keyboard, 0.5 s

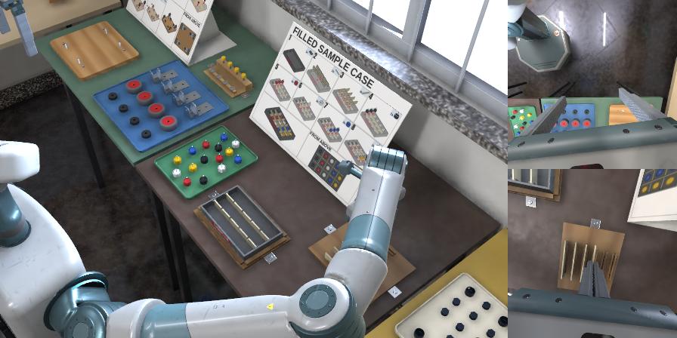R 245 1042 723, 0 100 0, 79 0 62, 2. L -605 816 1198, 0 100 0, -70 0 71, 128. Base. Camera 1093, 0 74 68, 100 1 0

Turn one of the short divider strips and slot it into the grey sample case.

R> a100 r19 w42 q28 x2
